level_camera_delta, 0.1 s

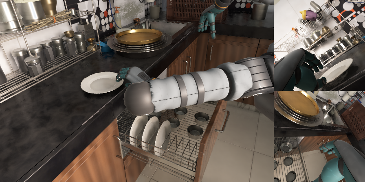R 305 292 929, 0 100 0, -24 0 97, 96, tips 15 -12 123, 21 106 124, 4 106 125, -13 107 122, -28 104 102. L -74 415 730, -66 57 48, 46 82 -34, 21, tips 15 -29 124, 21 -65 125, 4 -65 125, -12 -66 122, -28 -68 109. Camera 1318, -3 54 84, 100 6 0

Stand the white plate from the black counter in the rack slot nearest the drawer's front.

R500500500500500500500 L490517508500500500501t500500500i500500500m500499501l500500500
